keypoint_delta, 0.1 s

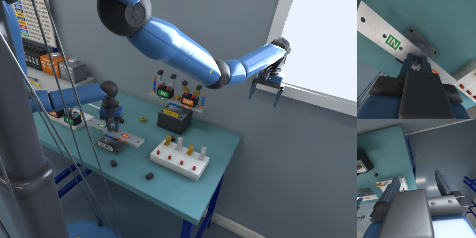R 408 460 910, 0 100 0, 89 0 -47, 94. L -242 688 932, -1 99 17, 100 0 4, 26. Base. Camera 779, 5 55 84, 100 -10 0

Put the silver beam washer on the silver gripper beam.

R500500500 L500501500513500501487501500 B500500500
